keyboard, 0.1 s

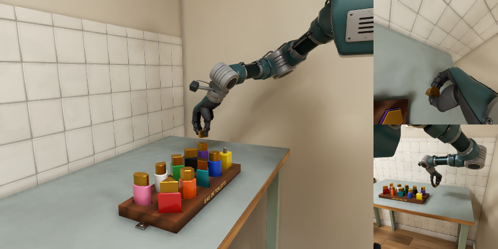R 52 206 957, 0 100 0, -51 0 86, 19, tips 15 30 124, 24 64 125, 6 64 125, -10 42 56, -22 42 51. Base. Camera 316, 0 18 98, 100 3 0

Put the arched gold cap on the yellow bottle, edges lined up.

> d10 r2 s23 q6 x15
